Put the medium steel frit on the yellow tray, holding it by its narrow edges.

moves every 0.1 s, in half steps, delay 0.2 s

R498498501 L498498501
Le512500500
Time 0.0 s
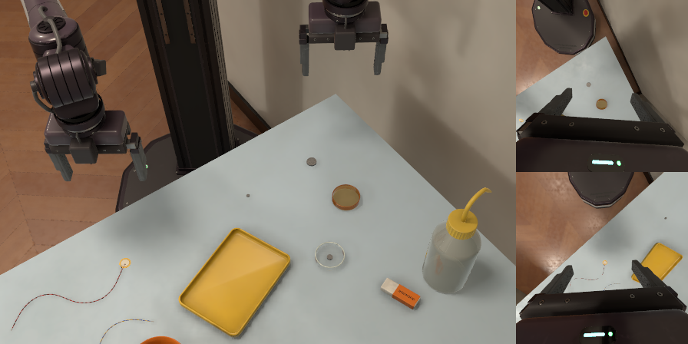C553 R427704406500600500600500497110e391662488 L524699454500600500600500497110e489659535

Le527500504
Le538500507
Le541500504
L498500501500500500460e538500499
L497504485500500500460e529504486
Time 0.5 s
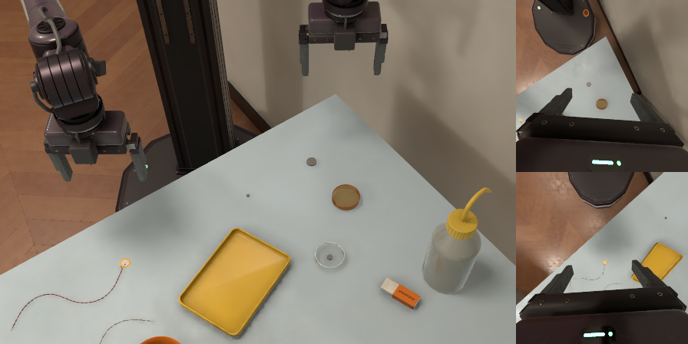C553 R427704405500600500600500497110e391662487 L524699453500600500600500497110e494659536

L494510466497498499460e520512468
L492516443497496499460e515518450
L489522428497496499460e515520435
L490524416497496499463e519518423
L489528409497496499500
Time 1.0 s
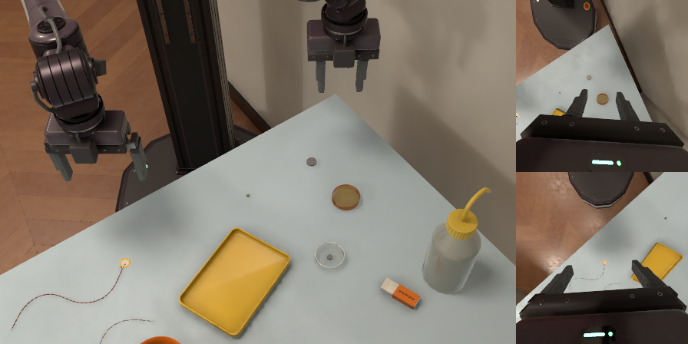C553 R427704406500600500600500497110e391662487 L523701446500600499600500498053e501661530

L488530408496494501500
R498500504 L486532409496494501500
L484534410496496501500
L487536411494496499500
L488542412494494499500
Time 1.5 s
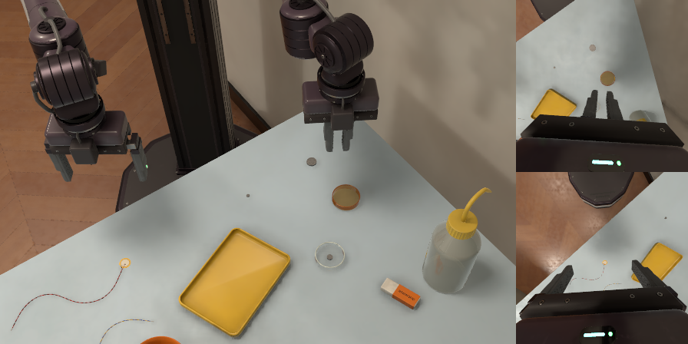C553 R427704406500600500600500497110e391662488 L520711418500600497600500503016e502665508

L488548415496494501500
L489554421496496501500
L489558431494496499500
L489558450
L492552469
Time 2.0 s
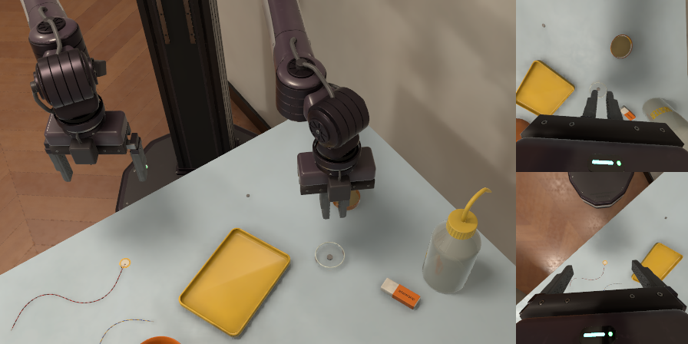C553 R427704405500600500600500497110e391662488 L518724395500600494600500508016e495663486

L496540486
L498528497
L498512501
hold
L498498504500500500500
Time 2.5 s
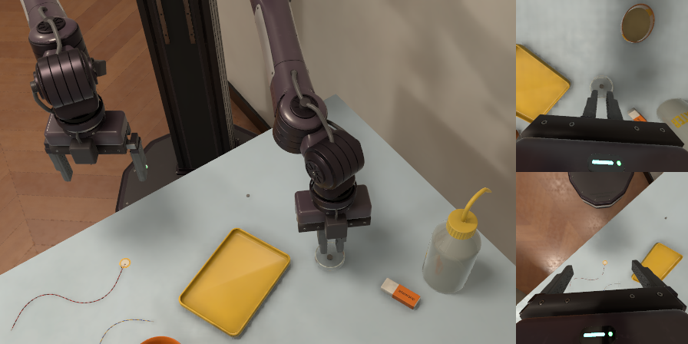C553 R427704406500600500600500497110e391662488 L517736388501600493600500509016e492659475

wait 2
L499502503
L499506503
L498508501
L498508501
L498506501
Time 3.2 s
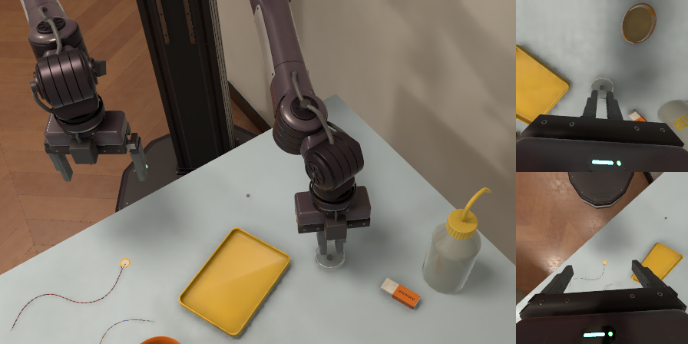C553 R427704406500600500600500497110e391662488 L516737388501600493600500509016e491659475

L497506502
L497508502
L499508503
L499506503
L498506501
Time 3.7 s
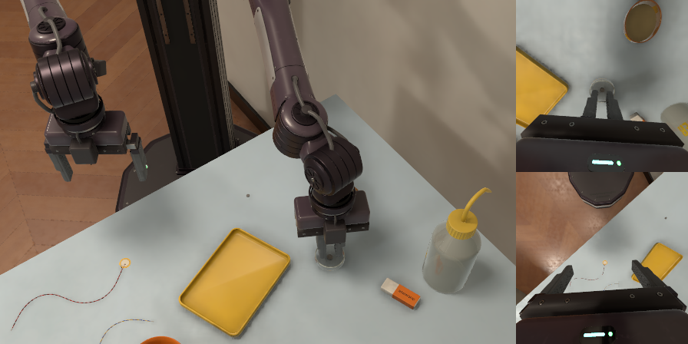C553 R427704406500600500600500497110e391662488 L516740388501600493600500509016e491659474

L498506501
L499508503
L499508503
L499506503
L499504503
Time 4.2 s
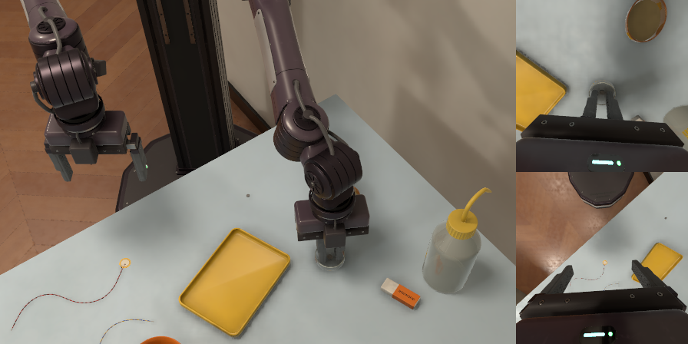C553 R427704406500600500600500497110e391662488 L516743388501600493600500509016e491658473

L498504504
L497502502
L497504502
hold
L499498503
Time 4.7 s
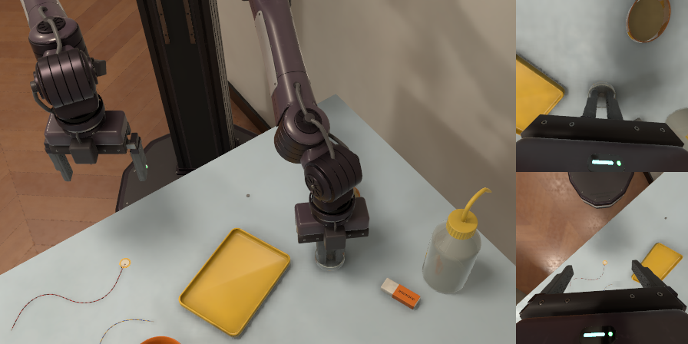C553 R427704406500600500600500497110e391662488 L516744388501600493600500509016e491658473

hold
hold
hold
hold
hold
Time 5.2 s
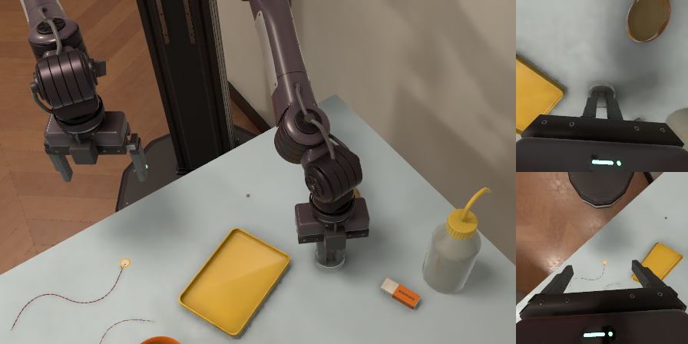C553 R427704405500600500600500497110e391662488 L516744388501600493600500509016e492658473

hold
L497496502500500500497
L497496502500500500496
hold
L499498503
L499498503500500500497
hold
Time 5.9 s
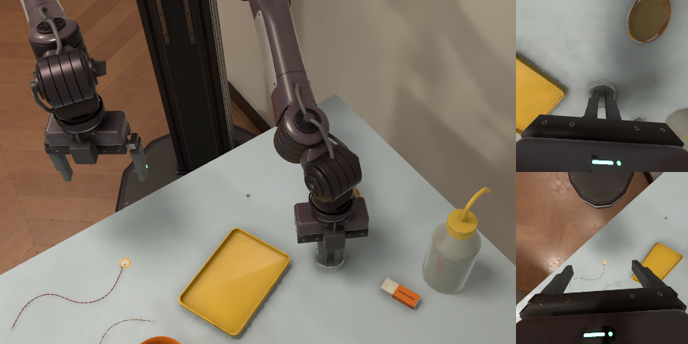C553 R427704406500600500600500497110e391662488 L516744388501600493600500509012e491658473

hold
L499492503
L499484503
L498474501
L498468501
L499466503
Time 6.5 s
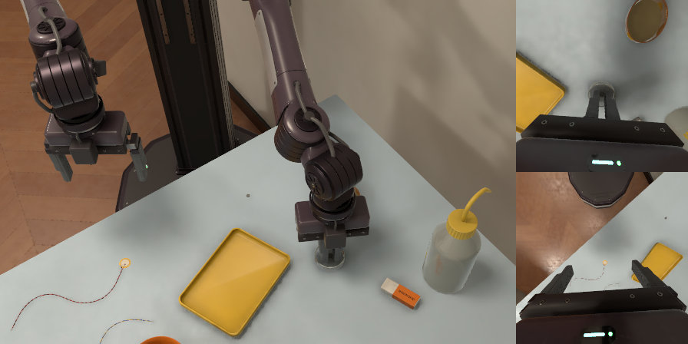C553 R427704406500600500600500497110e391662488 L516743388501600493600500509009e491658473

L499470503
L498482501
hold
hold
hold
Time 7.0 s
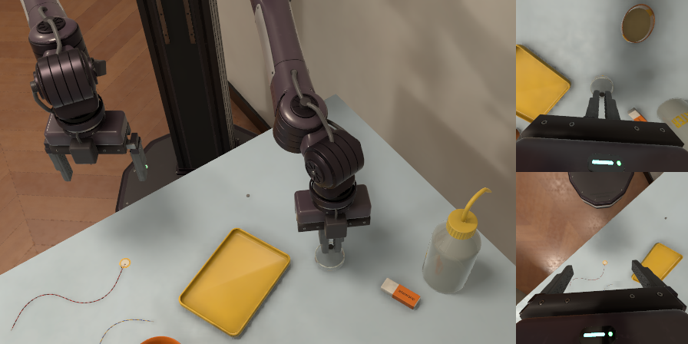C553 R427704406500600500600500497110e391662488 L516736388501600493600500509009e492659476

hold
hold
L498496504
L497496507
hold
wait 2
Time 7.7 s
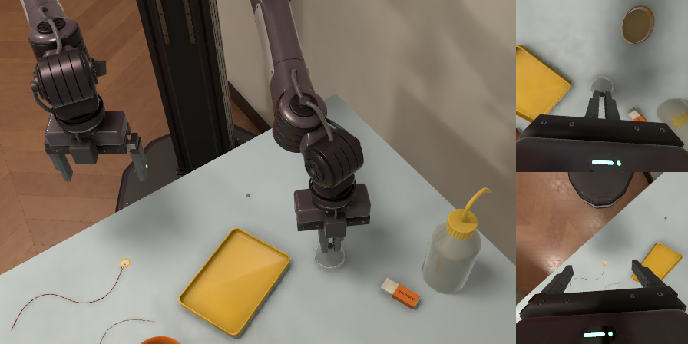C553 R427704406500600500600500497110e391662488 L516735389501600493600500509009e492659476

L484494498500502500500
L471490495
L456490491500502500500
L443492489500504500500
L429494486500506500500
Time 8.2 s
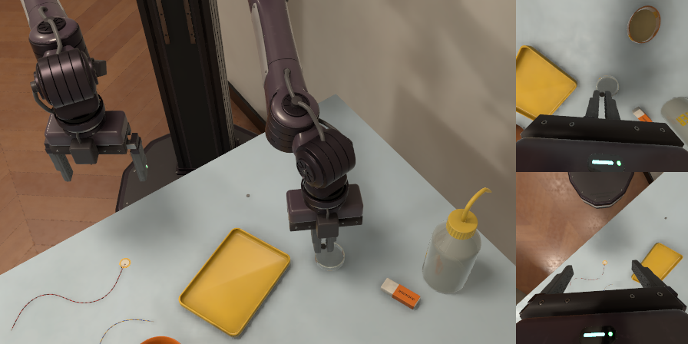C553 R427704406500600500600500497110e391662488 L512734388500600493600500508009e491659476

L419496486500506500500
L415496484500506500500
L414500482500506500500
L427510483
L443522489498504501500
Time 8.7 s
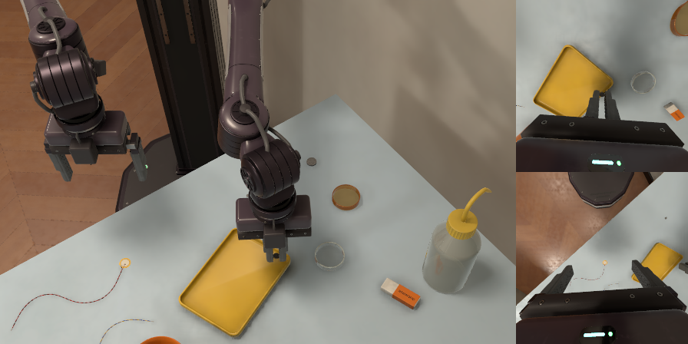C553 R427704406500600500600500497110e391662488 L492734383500600493600500503009e485658473

L466530496498504501500
L486530500
L497524502500502500500
L499514503
L502508503
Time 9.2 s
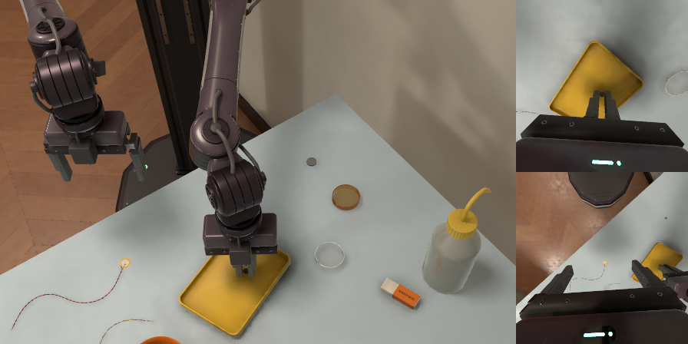C553 R427704406500600500600500497110e391662488 L481741381500600493600500500009e481654468

L502504503
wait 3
L499498503
L499498503500500500510
hold
L499498503
hold
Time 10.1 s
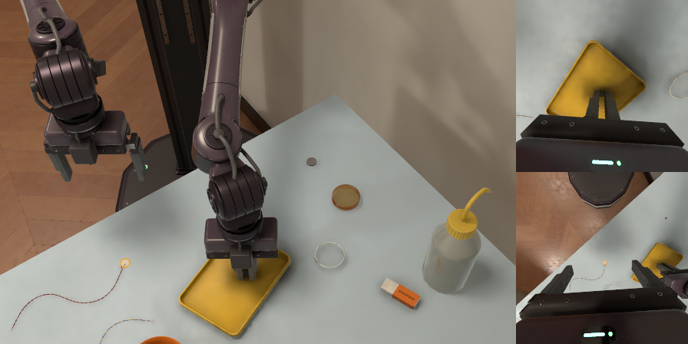C553 R427704406500600500600500497110e391662488 L481743381500600493600500499009e481653467

hold
hold
L499496503
L499488503
L499476503
L499460506
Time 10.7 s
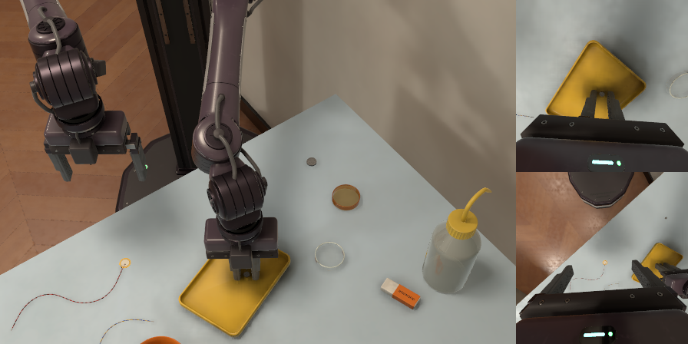C553 R427704406500600500600500497110e391662488 L481743381500600493600500499019e481653467

L499446506
L501432504
L501428504
L501436504
L499452506
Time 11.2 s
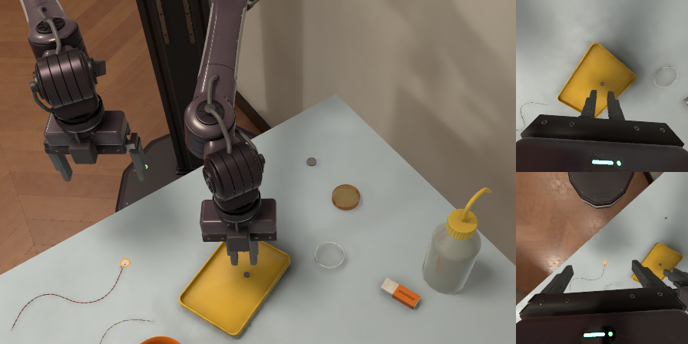C553 R427704406500600500600500497110e391662488 L481729381500600493600500499019e482656471

L499472503
hold
hold
L499498503
hold
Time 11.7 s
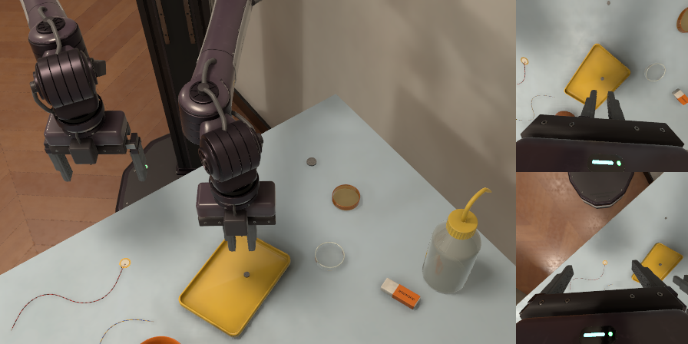C553 R427704406500600500600500497110e391662488 L481721381500600493600500499019e485657473

hold
hold
hold
hold
hold
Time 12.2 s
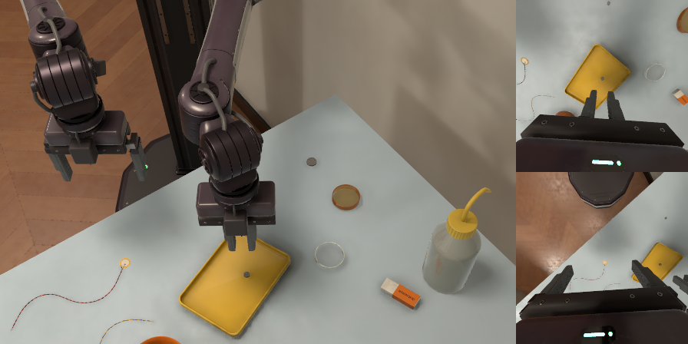C553 R427704406500600500600500497110e391662488 L481721381500600493600500499019e485657473

hold
